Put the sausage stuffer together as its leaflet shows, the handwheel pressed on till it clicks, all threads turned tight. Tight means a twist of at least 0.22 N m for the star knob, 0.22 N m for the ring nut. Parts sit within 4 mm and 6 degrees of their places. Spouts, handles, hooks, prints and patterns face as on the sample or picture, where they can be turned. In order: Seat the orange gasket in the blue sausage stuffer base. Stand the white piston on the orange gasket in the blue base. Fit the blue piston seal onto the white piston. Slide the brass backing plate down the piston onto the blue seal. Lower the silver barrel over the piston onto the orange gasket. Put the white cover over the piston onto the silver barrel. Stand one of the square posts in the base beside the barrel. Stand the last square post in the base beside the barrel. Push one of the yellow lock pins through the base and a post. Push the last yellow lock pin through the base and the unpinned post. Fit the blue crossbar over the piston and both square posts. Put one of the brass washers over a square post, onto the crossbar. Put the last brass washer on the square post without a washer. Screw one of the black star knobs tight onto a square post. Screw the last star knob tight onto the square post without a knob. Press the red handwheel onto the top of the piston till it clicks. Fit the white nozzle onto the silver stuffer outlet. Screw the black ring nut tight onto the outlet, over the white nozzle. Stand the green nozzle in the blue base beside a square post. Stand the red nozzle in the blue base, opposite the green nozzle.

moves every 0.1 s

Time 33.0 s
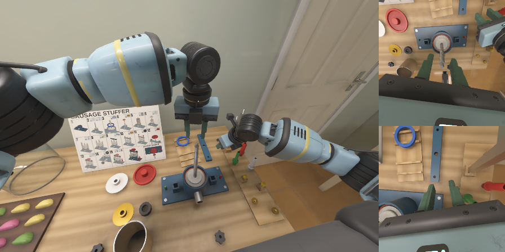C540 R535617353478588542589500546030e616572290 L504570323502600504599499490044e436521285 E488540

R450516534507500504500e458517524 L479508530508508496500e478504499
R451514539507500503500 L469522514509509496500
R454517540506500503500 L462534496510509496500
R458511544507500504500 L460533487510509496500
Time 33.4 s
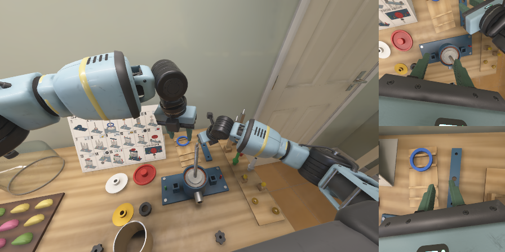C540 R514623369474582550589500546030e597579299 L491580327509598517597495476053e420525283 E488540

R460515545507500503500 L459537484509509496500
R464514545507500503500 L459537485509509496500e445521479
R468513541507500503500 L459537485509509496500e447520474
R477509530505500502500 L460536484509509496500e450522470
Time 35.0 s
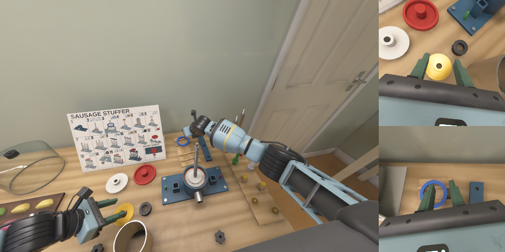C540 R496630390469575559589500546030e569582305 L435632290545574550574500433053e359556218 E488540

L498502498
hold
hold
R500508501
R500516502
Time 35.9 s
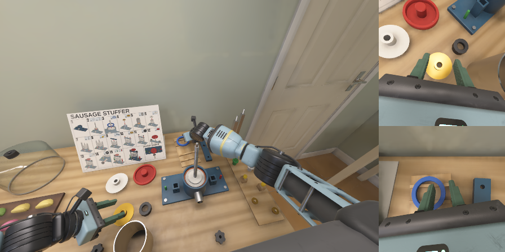C540 R497641391470575559589500546030e565586303 L435632290545574550574500433053e359556217 E488540

R500507500
hold
R500500500
hold
R500500500500500500478
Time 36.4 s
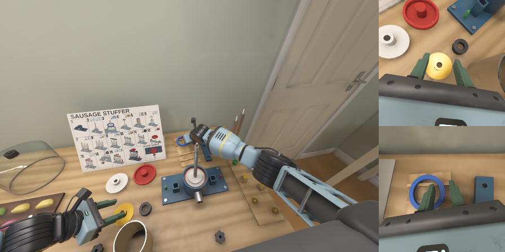C540 R496643391469575559589500546030e564586303 L435632290545574550574500433053e359556217 E488540

hold
hold
hold
hold
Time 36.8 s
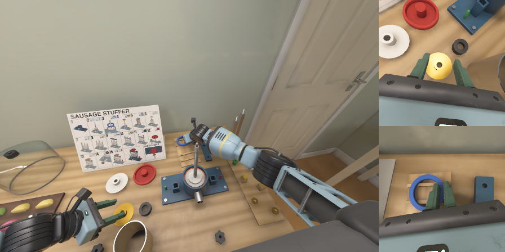C540 R496643391469575559589500546010e564586303 L435632290545574550574500433053e359556217 E488540

hold
R500492500500500500497
R500483499e508492504
R500470497500499500500e515488506
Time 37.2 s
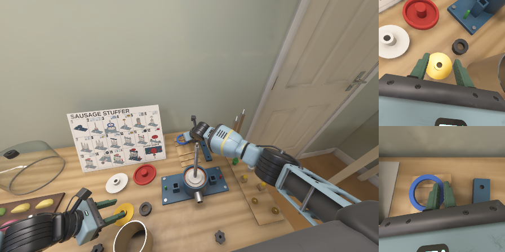C540 R496638391469575559589500546010e566585304 L435632290545574550574500433053e359556217 E488540

R501461492500497500500e520487506
R503452484500495500500e528486504
R504447476500493500500e532484503
R505446473499492500500e531482502
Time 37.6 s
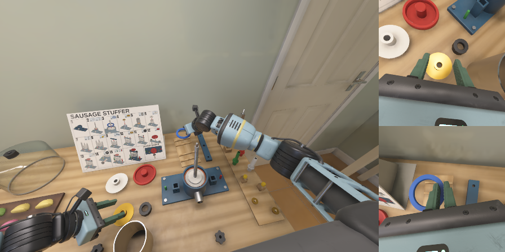C540 R498617383465575556584500554010e578579306 L435632290545574550574500433053e359556217 E488540

R505445472499492500500e528480502
R504445472500491500500e524479501
R504446472500491500500e521479501
R504444472500492501500e518477502
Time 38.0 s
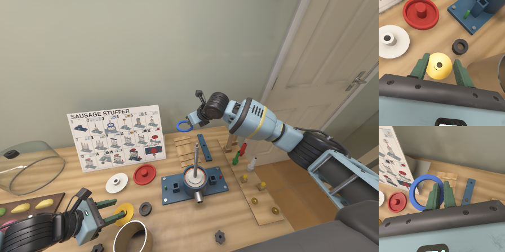C540 R500593370458575552577500564010e589570306 L435632290545574550574500433053e359556217 E488540

R504446471499492500500
R505446471499491500500
R505449469500491500500
R506460463500492500500
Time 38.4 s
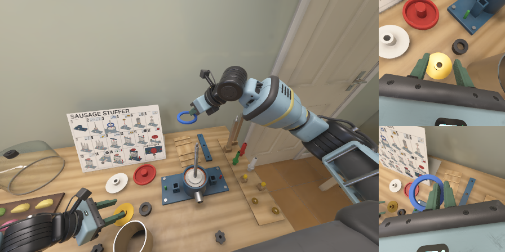C540 R503570357452575546569499573010e595560307 L435632290545574550574500433053e359556217 E488540

R508470456500491500500
R510483449499491500500e523492490
R511493444499491500500e524495488
R511501445499492500500e523500487
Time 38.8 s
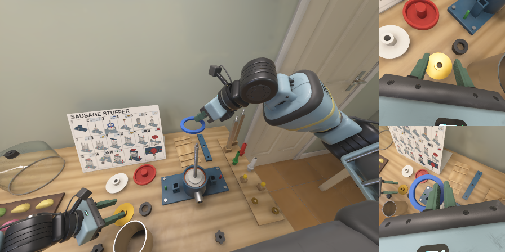C540 R507564335447575539559499581010e604557303 L435632290545574550574500433053e359556217 E488540

R510509452499493500500e522504486
R505520472500495501500
R501531491
R500542500
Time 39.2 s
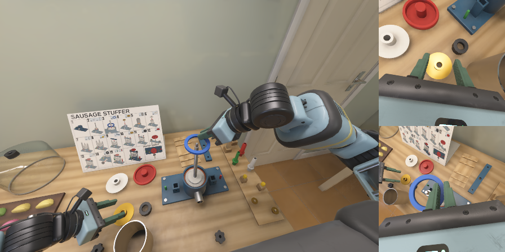C540 R509575325444574536554500584010e611561298 L435632290545574550574500433053e359556217 E488540

R499546501
R500549500
R500550500
R500550500
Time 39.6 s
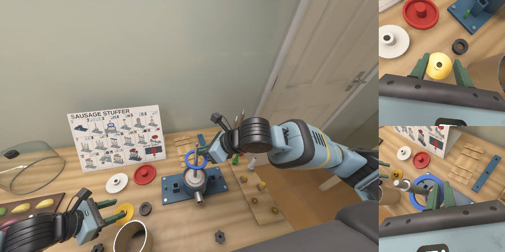C540 R509596325444574536554500584010e614571292 L435632290545574550574500433053e359556217 E488540

R500549500e504518489
R500544500
R501538500
R500527500
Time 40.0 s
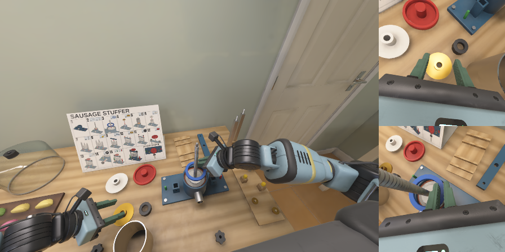C540 R509614324444574536554500584010e615578287 L435632290545574550574500433053e359556217 E488540

R500519499
R500509500
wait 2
R500500500
R500502500
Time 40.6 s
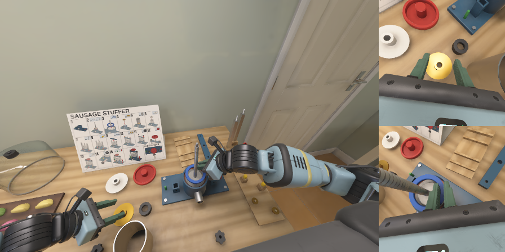C540 R509618324444574536554500584010e615581286 L435632290545574550574500433053e359556217 E488540

R500503500500500499500
R500504500
R500504500
R500505499
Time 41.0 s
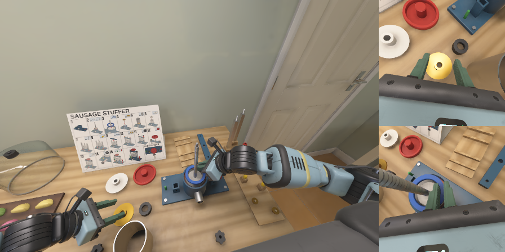C540 R509619324444575536554500584010e615581286 L435632290545574550574500433053e359556217 E488540

R500505499
R500505499
R500504500
hold
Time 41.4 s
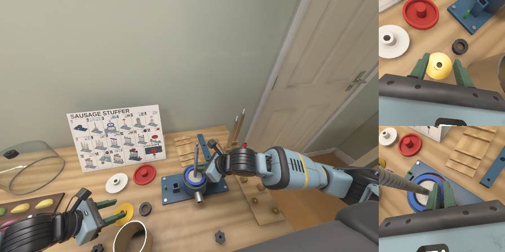C540 R509621324444575536554500584010e615582285 L435632290545574550574500433053e359556217 E488540

R500501500500500499500
hold
hold
R500500500500500500510
